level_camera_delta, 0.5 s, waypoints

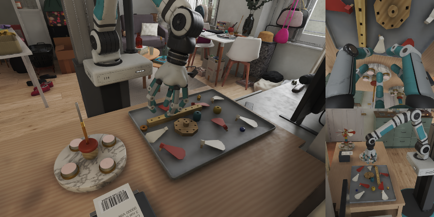R 12 310 470, -21 97 -12, -26 -17 -95, 58, tips 0 -37 146, 36 -12 147, 22 30 146, -22 30 146, -35 -11 147. Base. Camera 431, 2 56 83, 100 -3 0

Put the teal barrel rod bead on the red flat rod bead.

R620531577519434486501t500500500i499500500m500500500r500500500l500500500
